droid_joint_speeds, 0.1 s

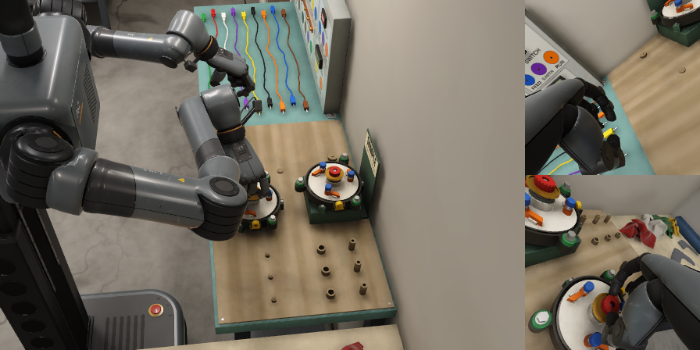R joints 71 23 -87 108 61 -116 166, 445 8 73, 0 0 -100, 40 -92 0, 11, tips 15 27 108, 26 64 110, 6 45 64, -14 43 57. L joints -21 49 -4 143 25 -74 36, 425 300 117, 0 0 -100, -100 -1 0, 9, tips 17 -28 108, 25 -64 109, 6 -44 75, -13 -40 66. Torso joints 719. Base. Camera 367 -923 1148, 7 67 -74, 99 -10 1

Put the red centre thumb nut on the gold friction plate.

[0.00, 0.01, 0.00, 0.00, 0.00, 0.01, -0.01, 0.82, 0.000, 0.000, 0.000, 0.001, 0.013, 0.003, 0.000, 0.000, 0.000, 0.000, 0.000, 0.000, 0.01, 0.00, -0.01, 0.00, -0.01, -0.01, 0.01, 0.91, 0.000, 0.000, 0.000, 0.000, 0.000, 0.000, 0.000, 0.000, 0.000, 0.000, 0.000, 0.000, 0.000, 0.000, 0.000, 0.00]
